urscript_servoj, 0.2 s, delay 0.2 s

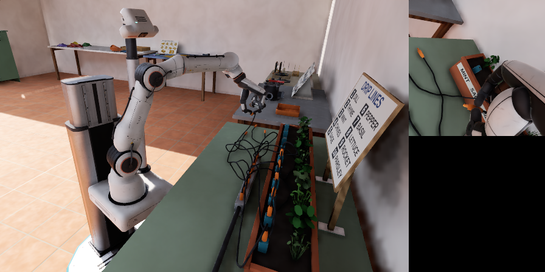R joints -78 17 75 -51 73 14, 286 623 993, 17 -13 -98, 66 75 2, 0, tips 25 53 155, 26 79 157, 9 64 89, -14 61 79, -31 59 72. Torso joints 306. Base. Camera 882 -432 1420, -60 68 -43, 74 67 3
servoj([-1.3697, 0.2930, 1.3045, -0.8942, 1.2753, 0.2459])
rq_move(255)
set_thumb([0.025, 0.053, 0.155])
set_index([0.026, 0.079, 0.157])
set_middle([0.009, 0.064, 0.089])
set_ring([-0.014, 0.061, 0.079])
set_little([-0.031, 0.059, 0.072])
set_torso([0.306])
set_base([0.000, 0.000, 0.0000])

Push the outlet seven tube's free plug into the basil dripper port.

servoj([-1.3012, 0.2646, 1.3427, -1.0541, 1.2287, -0.0201])
rq_move(254)
set_thumb([0.026, 0.064, 0.149])
set_index([0.028, 0.068, 0.152])
set_ring([-0.014, 0.062, 0.079])
set_little([-0.030, 0.059, 0.072])
set_base([0.000, 0.000, -0.0001])
